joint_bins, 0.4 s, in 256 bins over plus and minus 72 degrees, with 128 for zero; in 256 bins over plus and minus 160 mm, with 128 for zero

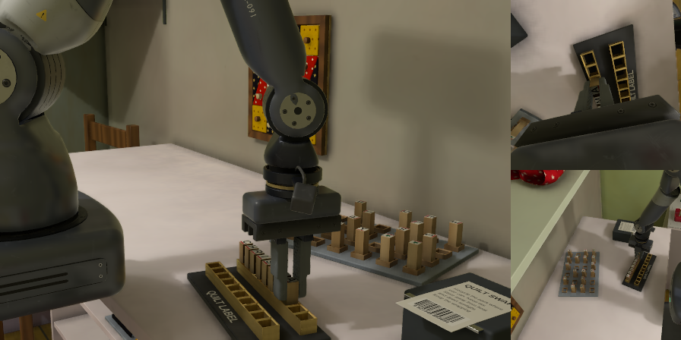R joints 30 43 115 0 22 -109, 344 -159 48, 0 0 -100, -98 19 0, 15. Torso joints 580. Base. Camera -77 -730 351, 53 82 -21, 84 -54 1

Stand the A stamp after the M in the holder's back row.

128 128 128 128 128 128 74 128 128 128 128
